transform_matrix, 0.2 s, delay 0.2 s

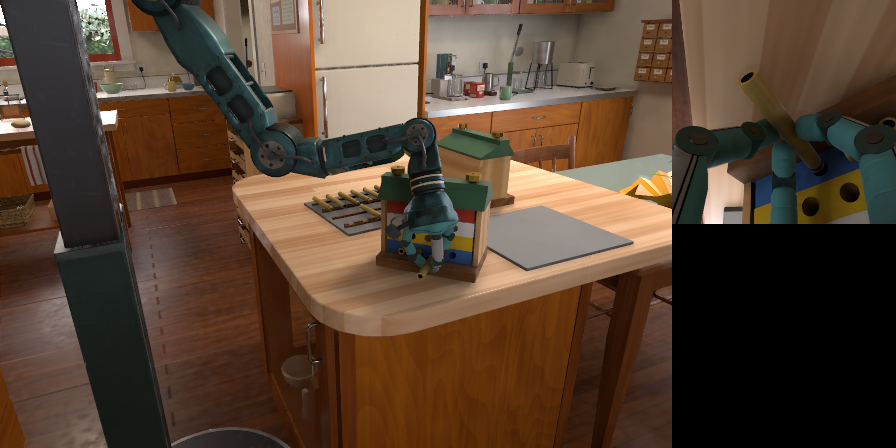R 475 -266 957, 18 15 -97, 31 93 20, 11, tips 0 -12 150, 16 9 151, -9 5 150. Base. Camera -23 -971 1377, 36 86 -37, 92 -40 -3
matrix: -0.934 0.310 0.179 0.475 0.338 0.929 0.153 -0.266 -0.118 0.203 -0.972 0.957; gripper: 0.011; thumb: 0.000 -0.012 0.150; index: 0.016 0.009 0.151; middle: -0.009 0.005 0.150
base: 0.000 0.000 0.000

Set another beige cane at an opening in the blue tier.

matrix: -0.933 0.311 0.180 0.487 0.339 0.928 0.156 -0.255 -0.118 0.206 -0.971 0.957; gripper: 0.000; thumb: 0.001 -0.007 0.148; index: -0.001 -0.002 0.140; middle: -0.002 0.008 0.148
